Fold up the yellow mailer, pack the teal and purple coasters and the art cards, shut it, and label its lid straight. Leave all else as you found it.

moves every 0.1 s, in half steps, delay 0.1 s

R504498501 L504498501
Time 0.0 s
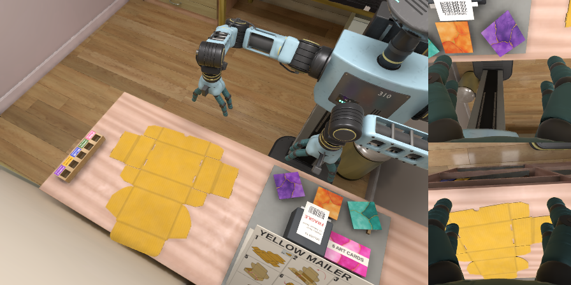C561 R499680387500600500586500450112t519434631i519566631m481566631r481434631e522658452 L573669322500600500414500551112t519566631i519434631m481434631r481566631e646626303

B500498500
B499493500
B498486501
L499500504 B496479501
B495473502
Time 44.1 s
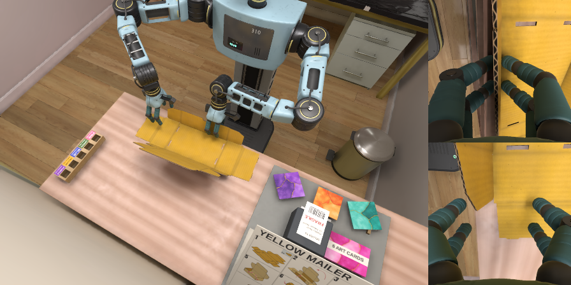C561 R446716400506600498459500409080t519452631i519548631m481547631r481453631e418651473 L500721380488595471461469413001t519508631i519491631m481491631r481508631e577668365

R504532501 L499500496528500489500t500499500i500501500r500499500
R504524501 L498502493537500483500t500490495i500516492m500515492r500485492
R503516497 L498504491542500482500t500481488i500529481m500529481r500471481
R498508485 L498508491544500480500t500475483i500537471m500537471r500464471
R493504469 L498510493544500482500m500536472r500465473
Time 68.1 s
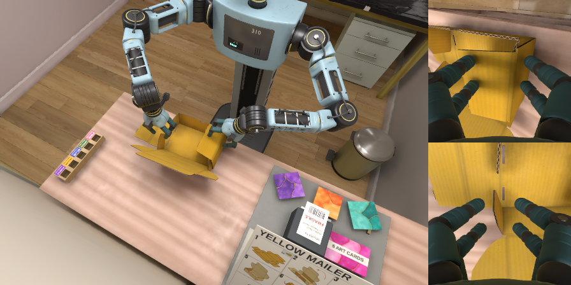C561 R451701369502600505591500459035t519475631i519526631m481526631r481474631e433644441 L506705366452585521578553466058t519537631i519462632m481463631r481537631e606674368

R502536499t500505500i500494500m500494500r500506500 Li500503500m500499500
R502532501t500511500i500488500m500488500r500512500
R501524502t500511500i500488500m500488500
Rt500501500i500497500m500498500r500502500
Rt500505498i500492497m500492497r500508497
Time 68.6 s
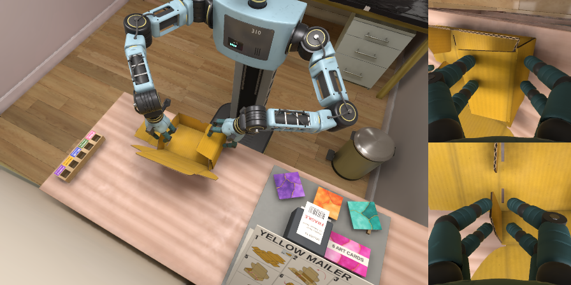C561 R451707369502600505591500459015t519484631i519515631m481515631r481484631e434647441 L506705366452585521578553466058t519537631i519463632m481463631r481537631e606674368

Rt500501499i500498499m500498499r500502499 Li500502499
R501500502t500506499i500492498m500492498r500508498
Rt500507498i500490496m500490496r500510496
Rt500508497i500488495m500488495r500513495
Rt500507498i500490496m500489496r500511496 Li500502500m500501500
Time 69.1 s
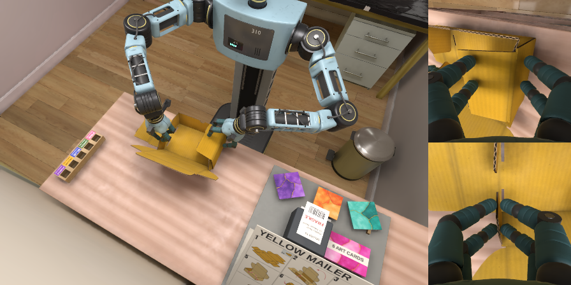C561 R451707369502600505591500459000t519492628i519505627m481507628r481492628e434647441 L506705366452585521578553466057t519537631i519463631m481462631r481537631e606674368

hold
Rt500499501i500502501m500499500r500501500
Rt500497501i500504502m500502501r500498501
Rt500497501i500504502
Rt500499500i500500501m500499499r500502499
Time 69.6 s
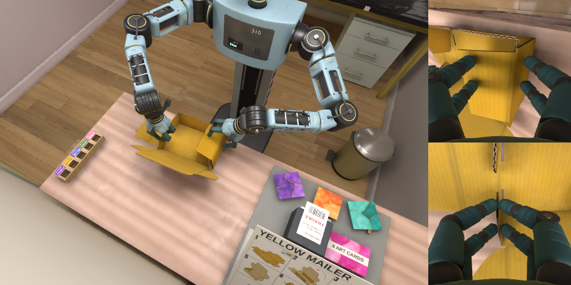C561 R451707369502600505591500459002t519490629i519508629m481508629r481490629e434647441 L506705366452585521578553467057t519537631i519463631m481462631r481537631e606674368

Rt500504498i500493497m500492496r500508496
Rt500507497i500490495m500489495r500511495 Li500501501
Rm500490496 Lm500502500
Rt500503500i500496499m500494498r500507498
Rt500497502i500504502m500502501r500499501 Lm500501500
Li500501500
Lm500499500
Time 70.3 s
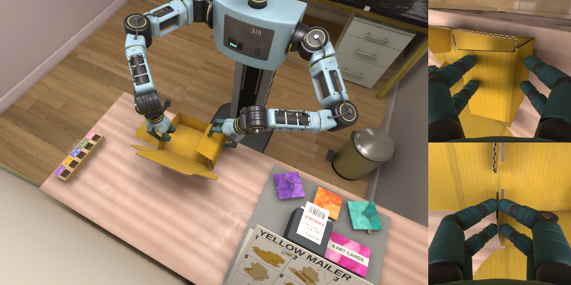C561 R451707369502600505591500459001t519490630i519507629m481508629r481491630e434647441 L506705366452585521578553467058t519537631i519463631m481463631r481537631e606674368

Rt500503499i500496498m500495498r500506498
Rt500507497i500489495m500489495r500512495
Rt500507497m500489495
Rt500504499i500494498m500492497r500508497
Rt500499500i500502501m500500501r500501500
Rt500498500i500503501r500501500
Rt500499500m500499500r500501500
Rt500501500i500499500m500496499r500503499
Rt500506498i500492497m500490496r500509496 Li500501499
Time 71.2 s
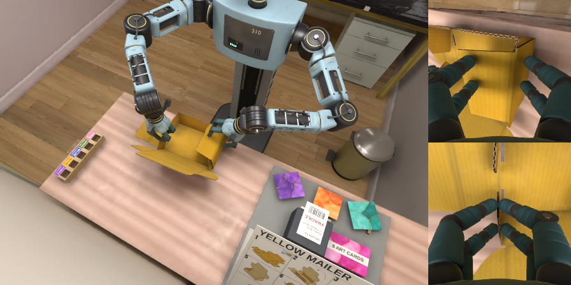C561 R451707369502600505591500459000t519491629i519507629m481508630r481491630e434647441 L506705366452585521578553467058t519537631i519463631m481463631r481537631e606674368

Rt500508497i500489495m500487494r500513494
hold
Rt500501500i500499500m500497499r500503499 Li500500501
Rt500497501i500503501m500500499r500501500 Li500499500
Rm500500499 Lm500501500
Rt500499500m500499500 Li500499500
Rt500503499i500495498m500493498r500507497
Rt500508497i500488495m500488495r500512494
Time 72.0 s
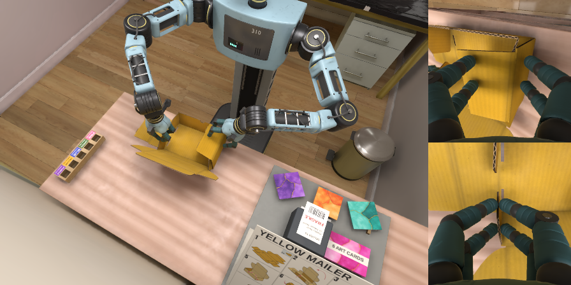C561 R451707369502600505591500459000t519491630i519507629m481508630r481491630e434647441 L506705366452585521578553466058t519537631i519463631m481463631r481537631e606674368

Ri500489495m500488494r500512494
Rt500503498i500495497m500492496r500508496
Rt500498501i500503501m500500499r500501500
Rm500500499
Rm500499500
Rt500503499i500495498m500493498r500507497
Rt500507497i500489495m500487495r500512494
Rt500507497i500489495m500488494r500512494
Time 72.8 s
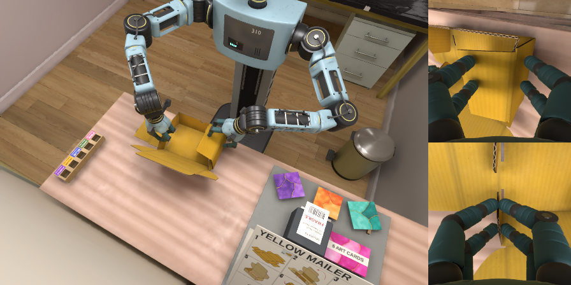C561 R451707369502600505591500459000t519493629i519504629m481507629r481492630e434647441 L506705366452585521578553466058t519537631i519463631m481463631r481537631e606674368

Rt500503498i500495497m500492496r500508496
Rt500498501i500503501m500500499r500501500
Rm500500499
Rm500499500
Rt500503498i500496498m500493498r500507497
Rt500507496i500489495m500487495r500512494
Rm500488494r500512494
Rt500503499i500495497m500492496r500508496
Rt500498501i500503501m500500499r500501500
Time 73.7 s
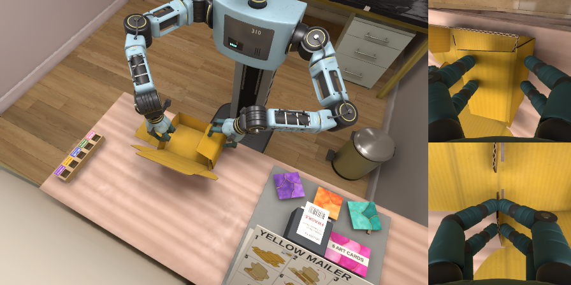C561 R451707369502600505591500459000t519493629i519504628m481507629r481492630e434647441 L506705366452585521578553466058t519537631i519463631m481463631r481537631e606674368

Rm500500499
Rt500498501m500499500
Rt500503499i500496498m500493498r500507497
R504500507t500507497i500489495m500487495r500512494
R510502517m500488494r500512494
R516506527t500503498i500495497m500492496r500508496e488498515
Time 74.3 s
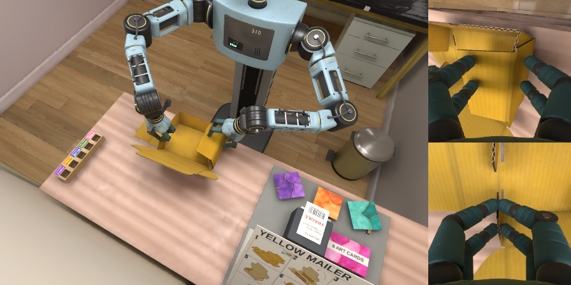C561 R452707369502600505591500459000t519493629i519504628m481507629r481492630e433647441 L506705366452585521578553466058t519537631i519463631m481463631r481537631e606674368

R520512536t500498501i500503501m500500499r500501500e484496521
R519514538m500500499 L497502503496500491500
R516516535t500498501m500499500 L493506504490502477500
R510512525t500503499i500496498m500493498r500507497 L488510505483502463500t500497500i500504500m500504500r500496500e435472479
R506508516t500507497i500490495m500488495r500512494 L488514505480502456500t500494499i500510499m500510499r500490499
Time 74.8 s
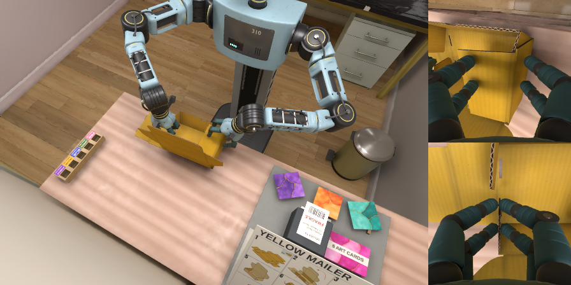C561 R455710375501600505591501459000t519491630i519506629m481507629r481492630e430646445 L505706366460590518582544464057t519537631i519464631m481464631r481536631e602672366

R502504509501500498500i500490495m500488494 L490512506481500460500t500489499i500516498m500516498r500484498
Rt500503498i500495498m500492496r500508496 L495508503t500501500i500499500m500499500r500502500
Rt500501499i500498499m500495497r500506497 L499504502493500486500i500495501
Rt500492501i500508502m500505500r500496500 Lt500505501i500492501m500493501r500506501
Rt500483502i500519503m500516502r500485501 Lt500502500i500493501m500494501
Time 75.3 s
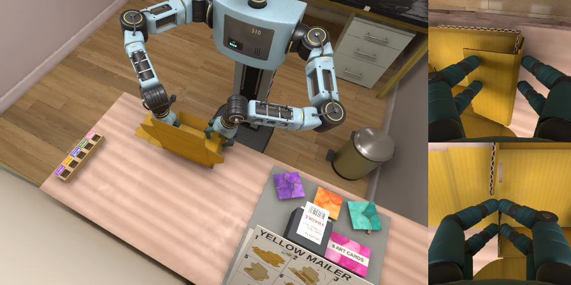C561 R455710376502600505591500459000t519490629i519506628m481508629r481491629e430646446 L505708366477597510588526461051t519535631i519467631m481467631r481534631e593669364

Rt500482502i500522503m500519502r500482502 Li500494501m500495501r500501500
Rm500516502r500485501
Lm500497500
Ri500503500m500504500
hold
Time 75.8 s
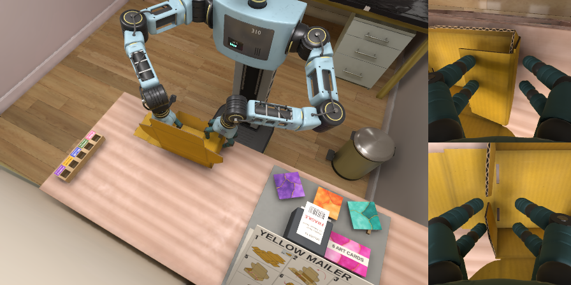C561 R455710376502600505591500459038t519473631i519527631m481526631r481473631e430646446 L505708366477597510588525461056t519536631i519463632m481463631r481535631e592669364

R501504502498500501500t500501500i500499500m500499500r500501500 Li500499500m500499500
R500510506493500504500m500499500
R499520512483500508500 Lm500501500
R500528516477500510500 Li500500499
R499530518475500510500 Li500501500
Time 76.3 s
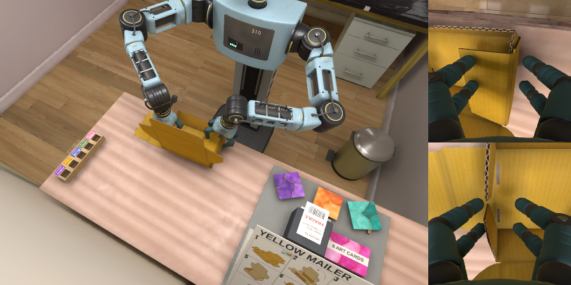C561 R455713377499600498591500459036t519474631i519526631m481526631r481474631e428647449 L505708366477597510588525461056t519536631i519463631m481463631r481535631e593669364

R500526516477500509500 Li500501500
R503520511484500506500t500512500i500488500m500488500r500511500 Lm500501500
R505514505r500512500
R508510502t500512500i500488500m500488500r500512500 Li500501500
R508508500t500504499i500494499m500495499r500505499 Lm500501500
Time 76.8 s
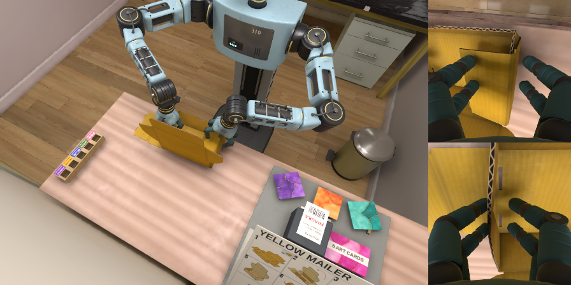C561 R455717379494599487591500459014t519485631i519516631m481515631r481484631e425648453 L505708366477597510588525461055t519536631i519464631m481464631r481535631e593669364

Rt500507497i500489496m500489496r500511496
R504502499t500511495i500484493m500484493r500516493 Li500501500
Rm500485494
R502500501t500506498m500490496r500510496
Li500501500m500501500
hold
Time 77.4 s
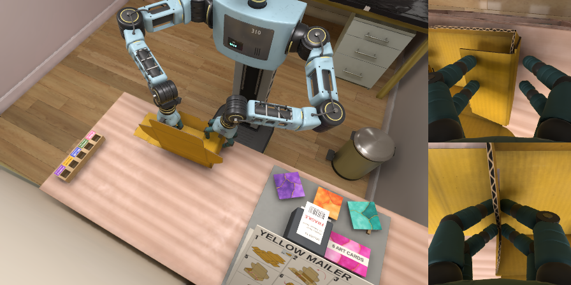C561 R456718378494599487591500459000t519492629i519507628m481507629r481492629e425649452 L505708366477597510588525461055t519536631i519464631m481464631r481535631e593669364

Rt500506498
hold
R502502501502500499500 Li500502500
R502504501505500497500
R501510502509500496500
R501518502516500494500 Lm500502501
R501522502518500492500
R503524503518500492500
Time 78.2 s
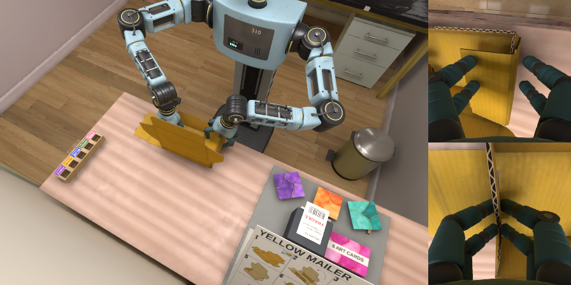C561 R456719378497600493591500459000t518492629i519507628m481507629r481492628e427649450 L505708366477597510588525461054t519536631i519465631m481465631r481535631e592669364

R501522504514500493500 Lm500501500
hold
hold
Li500501500
hold
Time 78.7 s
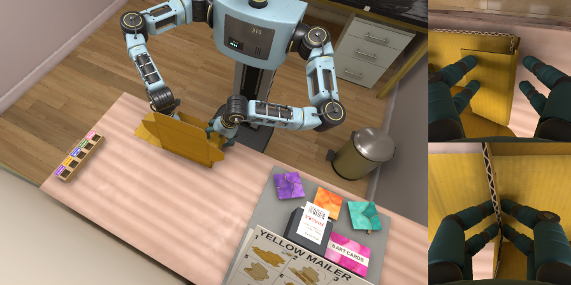C561 R457719378500600499591499459000t518493629i519507628m481507628r481493628e428650448 L505708366477597510588525461054t519536631i519465631m481465631r481535631e592669364

Lm500500499
hold
R496520507499500502500t501504498i500492496m500492496r500507497
R496520507493500504500i500493497m500493497r500507498
R494520509488500507500t501503499r500506498
R494520509483500508500i500493497m500494498 Li500500501
R494518509483500508500i500494498r500505499e489494520
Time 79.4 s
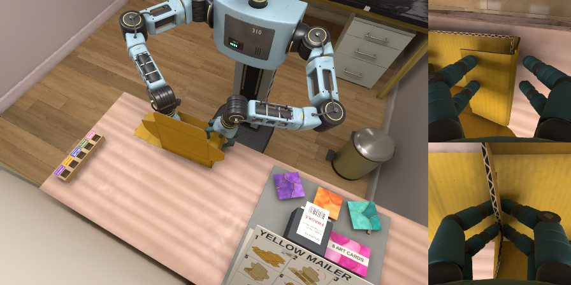C561 R457720378497600493591500459000t518493629i519507628m481507628r481493628e426650451 L505708366477597510588525461054t519536631i519465631m481465631r481535631e592669364

R494518509482502508500t501502499m500494499e489496520
R496516507486502507500 Lm500500501
Rr500504499 Li500500499
R497514503498500501500
hold
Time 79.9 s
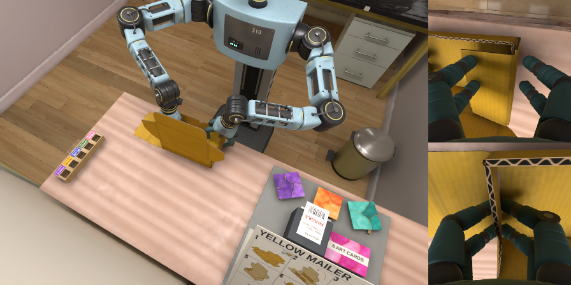C561 R456720379492598482591500458000t518492629i519507629m481507628r481493628e425649454 L505708366477597510588525461054t519536631i519465631m481465631r481535631e592669364

hold
hold
R499514504498500499500t500509496i500486493m500486493r500514493 L491508502495500488500m500500499
R499514504496500501500t500517491i500475484m500475485r500525485 L487516503491502479500
R499516504493500502500t500520488i500471479m500471480r500530480 L486522505489502472500
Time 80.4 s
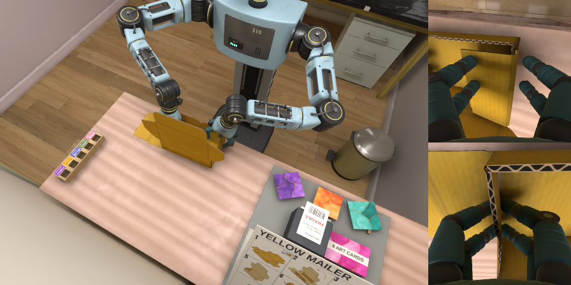C561 R456721379492598480591500459000t518493628i519506628m481506628r481493627e424649455 L504709366481598509589521460054t519536631i519466631m481466631r481535631e590668364

R499514504491500504500i500471479m500471480 L489524503489502472500t500499500i500501500m500501500r500498500
R499514504490500506500 L496524501490500477500i500499501m500499501r500499500
R499514504491500504500 L500524500491500479500i500500501m500500501
L502522499492500483500t500497500i500505500m500504500r500495500
R499512504498500501500 L504522499493500488500t500494499i500509499m500507499r500491499
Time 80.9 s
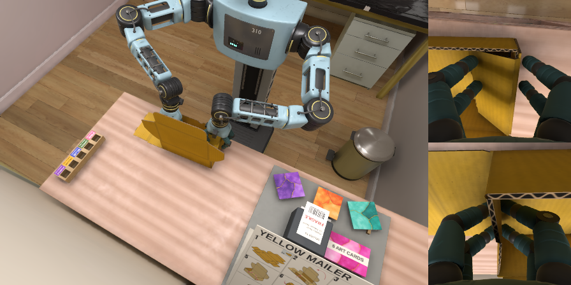C561 R456721379489596473591499458000t518494628i519506628m481506628r481494627e423649456 L504713367497600502591504459051t519534631i519467631m481470630r481534631e581667364

L505522497494500490500
L507520498t500494500i500509499m500507500r500491499
L507516498498500493500t500494500i500508499m500506500r500493499
L507514498496500493500t500495500i500507499m500505500r500494499
L505512497496500491500t500495499i500507499m500505500r500494499
